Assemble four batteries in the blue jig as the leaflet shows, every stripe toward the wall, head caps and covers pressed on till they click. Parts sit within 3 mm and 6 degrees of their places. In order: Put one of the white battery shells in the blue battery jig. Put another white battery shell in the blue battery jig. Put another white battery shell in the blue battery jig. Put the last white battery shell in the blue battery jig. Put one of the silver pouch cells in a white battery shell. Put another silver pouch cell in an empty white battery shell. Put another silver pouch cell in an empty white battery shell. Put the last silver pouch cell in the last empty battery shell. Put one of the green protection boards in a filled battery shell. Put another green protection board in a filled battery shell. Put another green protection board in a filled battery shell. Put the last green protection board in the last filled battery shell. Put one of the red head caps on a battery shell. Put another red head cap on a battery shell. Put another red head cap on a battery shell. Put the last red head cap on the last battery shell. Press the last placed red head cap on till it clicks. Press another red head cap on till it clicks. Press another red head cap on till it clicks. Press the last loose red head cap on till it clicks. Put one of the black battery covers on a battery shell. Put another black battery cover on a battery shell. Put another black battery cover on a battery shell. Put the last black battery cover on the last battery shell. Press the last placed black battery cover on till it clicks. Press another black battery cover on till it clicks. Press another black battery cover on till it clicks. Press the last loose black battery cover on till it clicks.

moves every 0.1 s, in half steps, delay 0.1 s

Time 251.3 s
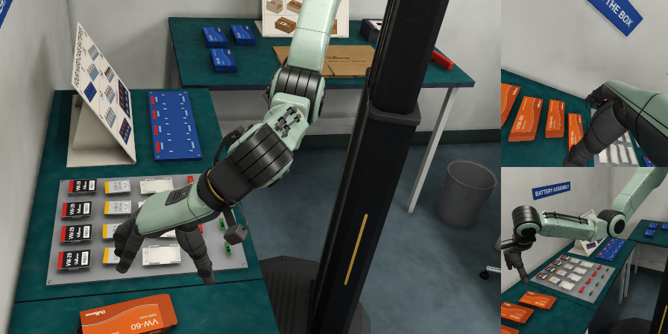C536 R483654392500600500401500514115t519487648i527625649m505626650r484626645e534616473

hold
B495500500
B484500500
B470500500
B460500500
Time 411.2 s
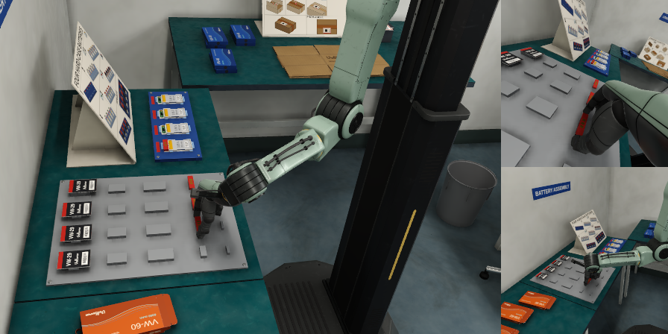C536 R489721492475597494479500598032t520521649i520591650m508552590r487548580e570658531

Rt500504499i500493499
Rm500500496r500500496
Ri501495500m500500496r500500497
Rm500500496r500500497
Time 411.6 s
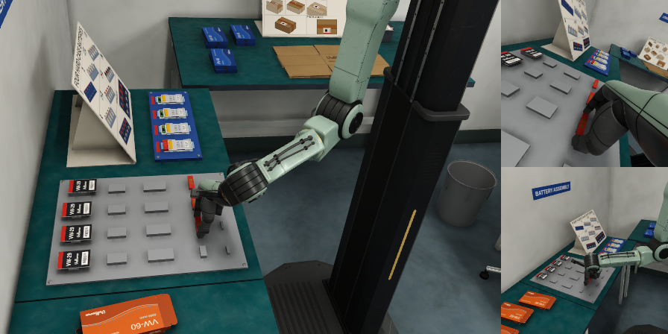C536 R489721492475597494479500598031t519521648i519590650m508552586r487549576e570658531

Rm500500496r500501497
R500498500
R500486500
R500474500
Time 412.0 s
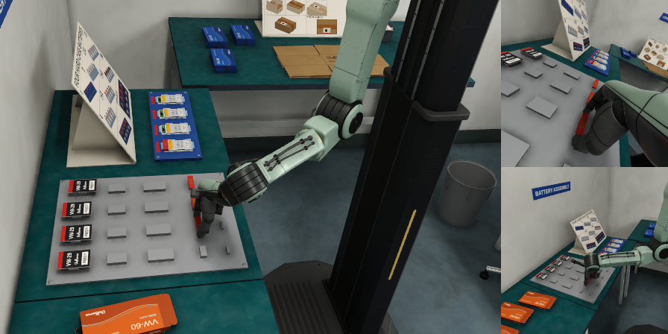C536 R489721492475597494479500598032t519521648i520590650m508552581r487549572e570658531

R497468510
R492466523
R486470545
R477478564
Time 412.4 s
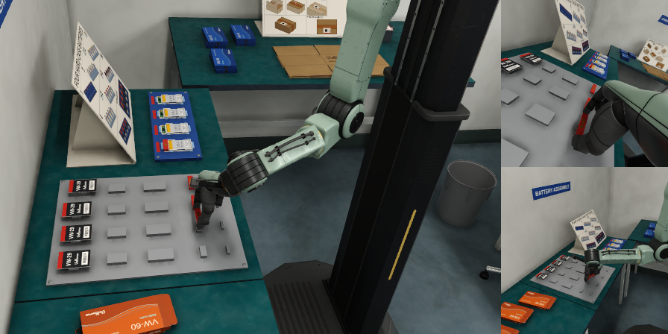C536 R488714495475597494478500598032t519521648i520590650m508552580r487550572e571658532

R470486581
R468492595
R465498602
R464500603
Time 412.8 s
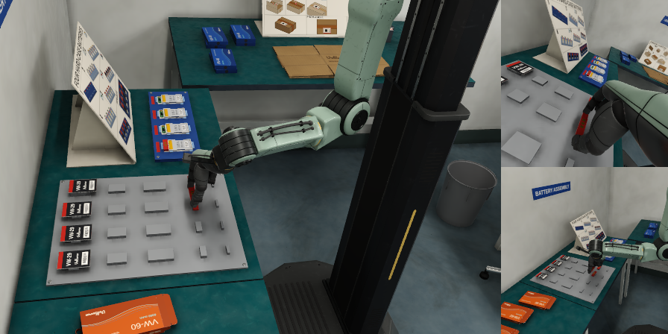C536 R482711512476597494478501598032t519521648i520590650m508552580r487550572e575658538

R464500603
R464500603
R465500602
R465500602
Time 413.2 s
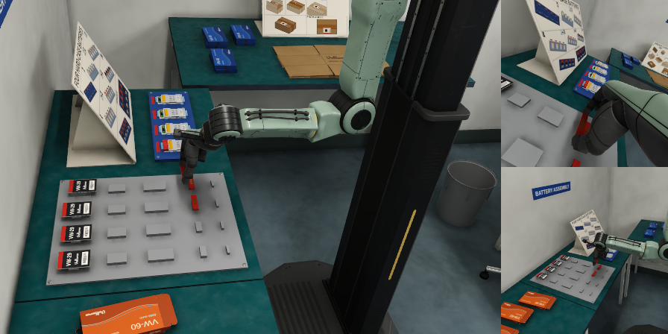C536 R473711537476597493478501598032t519521648i520590650m508552580r487550572e579658539

R464500603
R464498603
R464498603501502502500
R464500603
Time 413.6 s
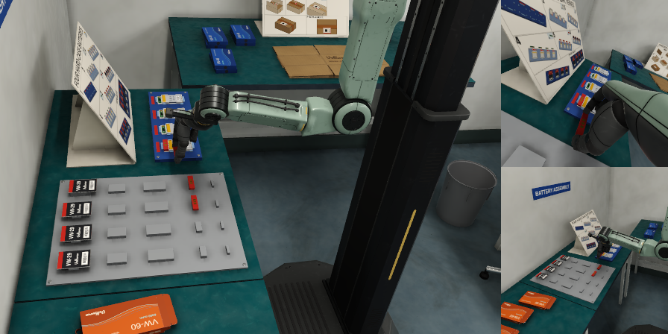C536 R465711559476597493478502598032t519521648i520590650m508552580r487550572e575658538

R464500603t501505500m500501500r500501499
R464502603
R462502601
R464506597
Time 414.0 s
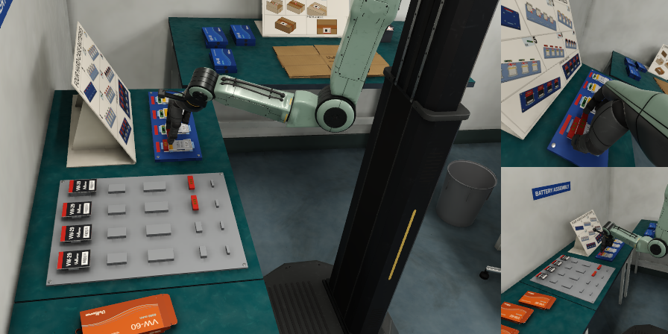C536 R457711582476597493479502598032t520521649i520590650m508553580r487550571e564657541

R471512583
R477518564
R485522541
R492522520
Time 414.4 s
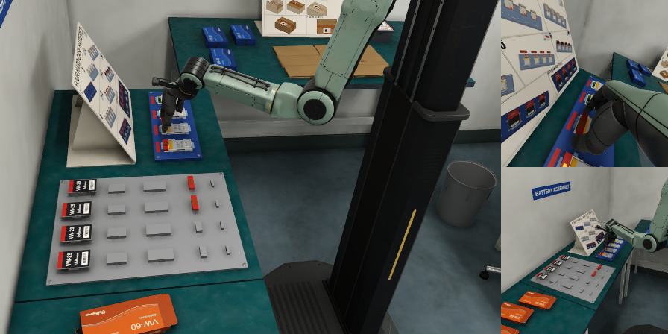C536 R452713597476597493479502598032t520521649i520590650m508553580r487550571e558656545

R496514508
hold
hold
hold
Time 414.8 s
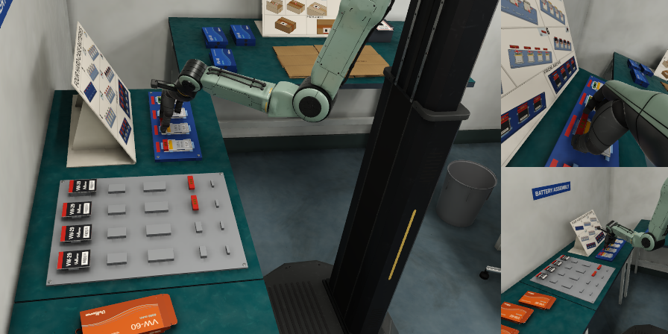C536 R450717600475597494479501598032t520521649i520590650m508553580r487550571e556656546

R500506497
R500510497
R502512499
R500512500501498502500
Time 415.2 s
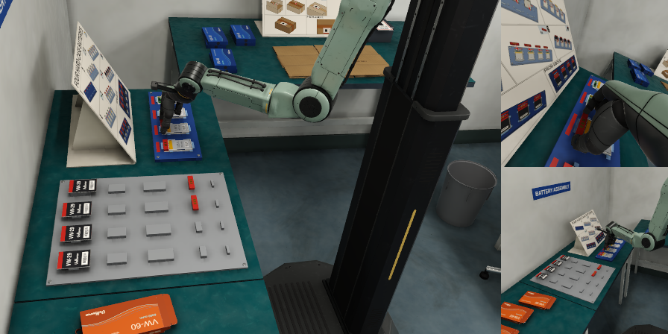C536 R451718600475597494479501598032t520521649i520590650m508553580r487550571e556656546

R500510500
R502508499t501504500i500497500
Rt500501500i500499500
Rt500499500i500501500
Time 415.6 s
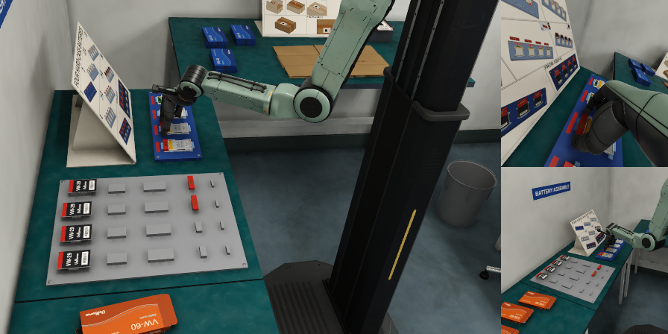C536 R451720600475597494478500598032t520521649i520591650m508553580r487550571e556656546

hold
Rt500499500
Rt500498500i500501500
Rt500496500i500503500
Rt499492500i500507500m500500503r500499503
Rt499492500i500505500m500499506r500498505
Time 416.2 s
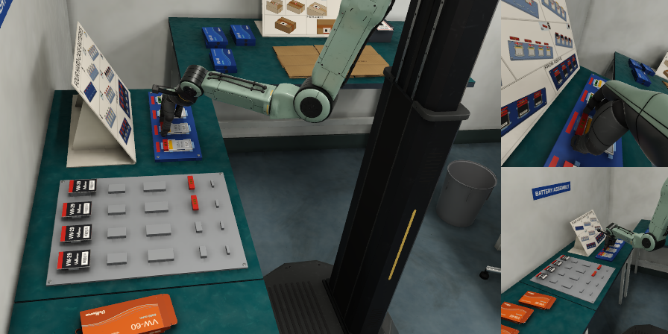C536 R451720600475597494478500598035t520519649i520593650m508553580r487550571e556656546

Rt499493500m500499506r500499506
Rm500500505r500499505
Rm500500503r500500504
Rt500500499i500499500m500500503
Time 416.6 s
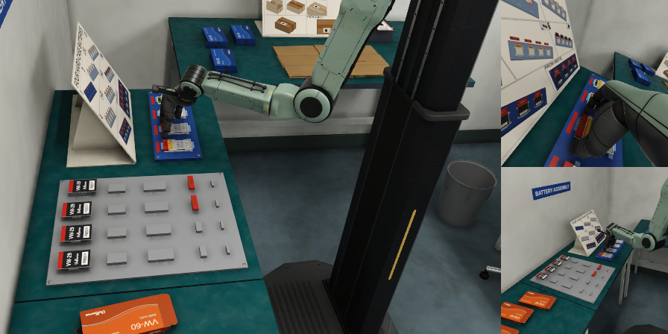C536 R451720600475597494478500598046t519511649i519598650m508553587r487549578e556656546

Rt500506500i500495500m499500500r500500499
Rt500507500m500500496r500500496
Rt500502500i500502500m500500501r500500501
Rm500500502
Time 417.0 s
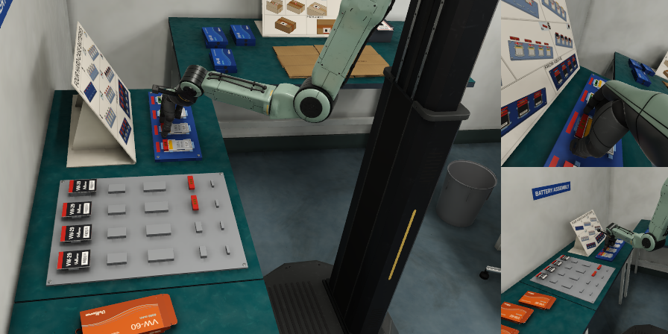C536 R451720600475597494478500598039t519515649i519594650m508553586r487549576e556656546

Rt500498500i500504500
R500500503
hold
hold
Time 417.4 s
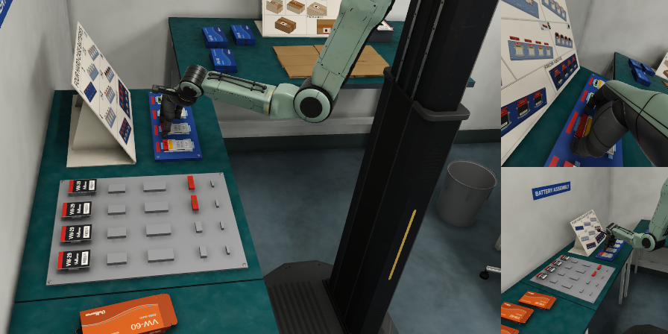C536 R451720600475597494478500598042t519514649i519598650m508553589r487549580e556656546

hold
R500488500
R502474499
R506468488
